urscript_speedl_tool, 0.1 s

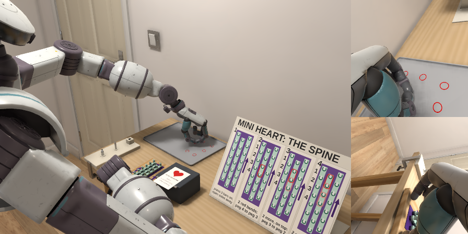R -219 800 1103, 42 75 51, -73 -6 68, 43, tips 13 16 151, 21 104 153, 9 54 93. L 53 811 1396, 0 99 -12, -100 1 5, 0, tips 24 -49 133, 28 -63 135, 9 -56 79. Camera 832, -2 44 90, 100 5 0

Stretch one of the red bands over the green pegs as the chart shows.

speedl(in_tool([0.000, 0.000, 0.000, 0.00, 0.00, 0.00]), a=5) # right
rq_move(148) # right
set_thumb([0.000, 0.000, 0.000]) # right
set_index([0.000, 0.000, 0.000]) # right
set_middle([0.000, 0.000, 0.000]) # right
speedl(in_tool([0.000, -0.007, 0.023, 0.00, 0.00, 0.00]), a=5) # left
rq_move(255) # left
set_thumb([0.000, 0.000, 0.000]) # left
set_index([0.000, 0.000, 0.000]) # left
set_middle([0.000, 0.000, 0.000]) # left
